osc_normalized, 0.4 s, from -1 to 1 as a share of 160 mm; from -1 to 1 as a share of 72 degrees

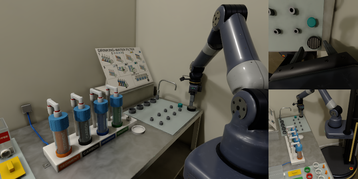R 478 -270 57, 0 1 -100, 54 -84 -1, 70. Base. Camera -82 498 418, 82 -49 -31, -51 -86 1

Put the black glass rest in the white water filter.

[-0.005, -0.019, -0.023, -0.004, 0.003, 0.001, -0.28, 0.000, 0.000, 0.000]
